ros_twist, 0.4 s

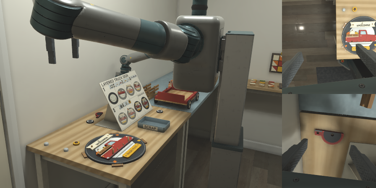R 654 -549 65, 3 17 -98, -99 15 0, 102. L 485 328 479, 0 0 -100, 0 -100 0, 128. Base. Camera -116 1121 636, 33 -90 -29, -93 -36 2

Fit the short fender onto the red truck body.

right_twist: {linear: {x: 0.003, y: -0.010, z: -0.075}, angular: {x: 0.00, y: 0.00, z: 0.00}}
right_gripper: {position: 0.098}
left_twist: {linear: {x: 0.000, y: 0.000, z: 0.000}, angular: {x: 0.00, y: 0.00, z: 0.00}}
left_gripper: {position: 0.128}
cmd_vel: {linear: {x: 0.000, y: 0.000}, angular: {z: 0.000}}
